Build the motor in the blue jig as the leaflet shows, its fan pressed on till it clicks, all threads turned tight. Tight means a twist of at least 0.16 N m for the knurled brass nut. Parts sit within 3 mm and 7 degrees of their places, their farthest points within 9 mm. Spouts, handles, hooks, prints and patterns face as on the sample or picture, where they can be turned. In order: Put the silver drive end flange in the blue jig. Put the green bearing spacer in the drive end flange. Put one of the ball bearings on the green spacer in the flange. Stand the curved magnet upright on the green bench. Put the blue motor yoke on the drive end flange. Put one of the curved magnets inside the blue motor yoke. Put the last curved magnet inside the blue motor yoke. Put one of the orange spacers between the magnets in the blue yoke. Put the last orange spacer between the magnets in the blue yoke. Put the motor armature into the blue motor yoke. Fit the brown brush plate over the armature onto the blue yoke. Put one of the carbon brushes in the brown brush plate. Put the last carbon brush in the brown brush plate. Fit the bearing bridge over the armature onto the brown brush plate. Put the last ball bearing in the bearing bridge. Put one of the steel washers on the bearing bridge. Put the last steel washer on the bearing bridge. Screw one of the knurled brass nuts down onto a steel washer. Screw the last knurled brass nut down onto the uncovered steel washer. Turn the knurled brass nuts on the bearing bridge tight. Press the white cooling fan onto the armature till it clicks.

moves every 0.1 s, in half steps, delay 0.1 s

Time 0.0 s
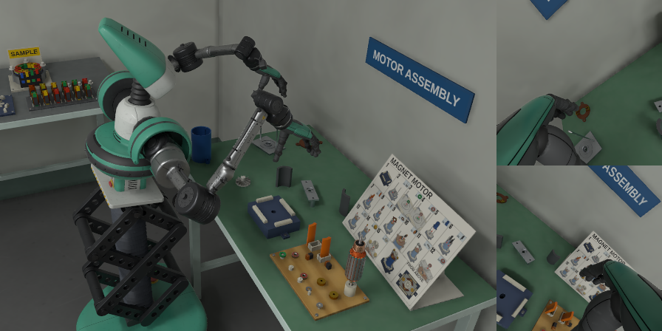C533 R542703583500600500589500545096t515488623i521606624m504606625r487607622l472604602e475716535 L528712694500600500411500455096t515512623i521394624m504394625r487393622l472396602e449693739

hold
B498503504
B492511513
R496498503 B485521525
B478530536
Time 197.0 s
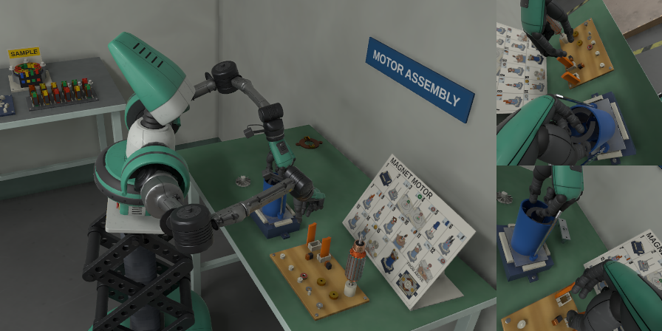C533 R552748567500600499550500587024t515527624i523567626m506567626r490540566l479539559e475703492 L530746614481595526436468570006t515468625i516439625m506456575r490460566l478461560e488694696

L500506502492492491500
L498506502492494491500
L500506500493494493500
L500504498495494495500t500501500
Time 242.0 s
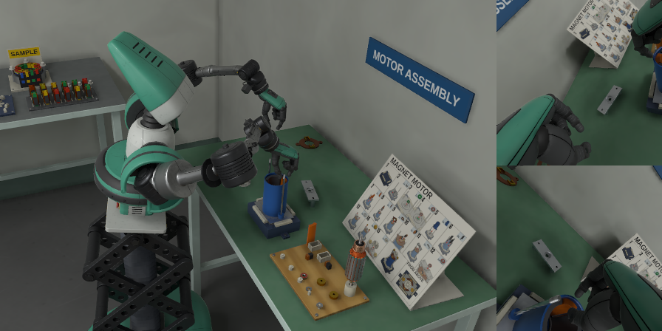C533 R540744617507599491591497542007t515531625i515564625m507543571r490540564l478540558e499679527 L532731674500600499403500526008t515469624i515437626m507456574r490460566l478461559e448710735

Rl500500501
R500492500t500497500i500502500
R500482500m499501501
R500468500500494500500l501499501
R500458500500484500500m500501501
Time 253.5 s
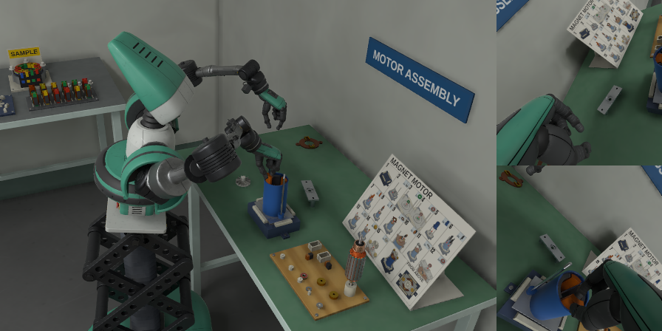C533 R526742610508599492591496540000t515538624i517557625m507545563r490543556l478542550e488671521 L532731674500600499403500526008t515469624i515437626m507456574r490460566l478461559e448710735

R500512500e514516497
Rt501519493i494480491
hold
R494506503t503520492i495481490
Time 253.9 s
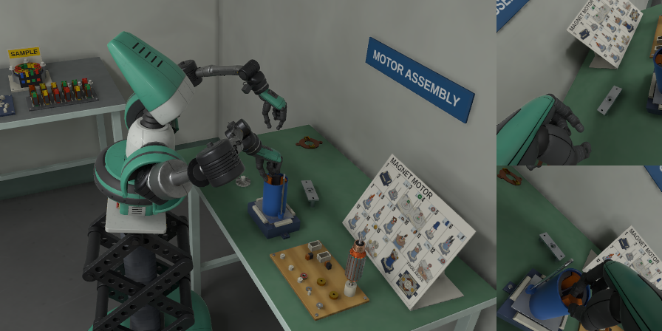C533 R527744610508599492592496540000t516538624i522555626m507545563r490543556l478542550e490674520 L532731674500600499403500526008t515469624i515437626m507456574r490460566l478461559e448710735

Rt506520492i499481491
R500500498500502500500t508520493i501482492
R502498500500506500500
R502498502500512500500
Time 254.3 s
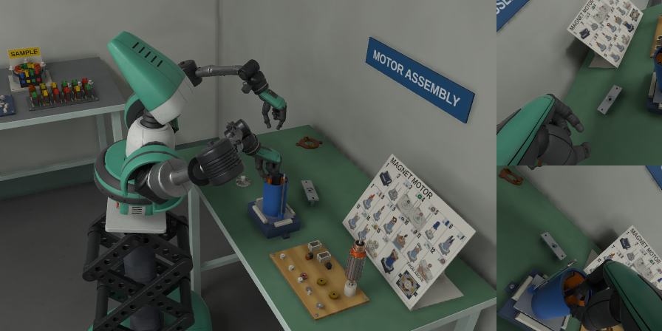C533 R526744610508599492592496539000t514538624i516556625m507545563r490543556l478542550e491674521 L532731674500600499403500526008t515469624i515437626m507456574r490460566l478461559e448710735

R500498502500518500500e511502514
R500498500500520500500e517510513
R500498498500520500500
R500498498500516500500
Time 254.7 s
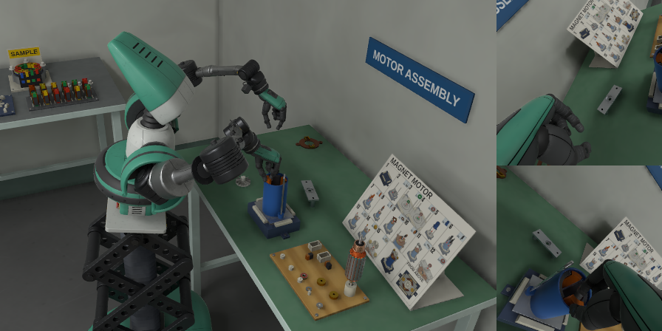C533 R526744610507599491596496527000t515538624i516556625m507545563r490543556l478542550e493674523 L532731674500600499403500526008t515469624i515437626m507456574r490460566l478461559e448710735

R500498498500510500500
hold
hold
R500498500500496500500
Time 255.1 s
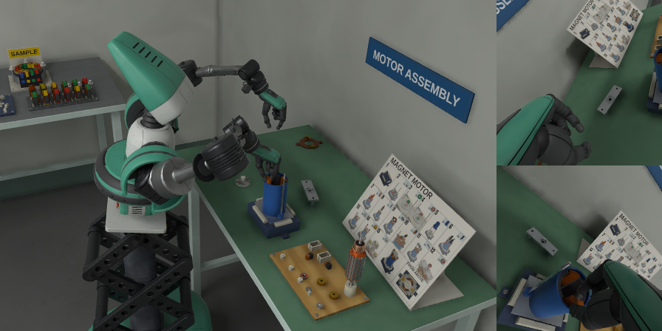C533 R526744610506599491598496521000t514537624i516556625m507545563r490543556l478542550e493673525 L532731674500600499403500526008t515469624i515437626m507456574r490460566l478461559e448710735

R500498500500490500500
R500498500500488500500
R500498500500490498500
hold
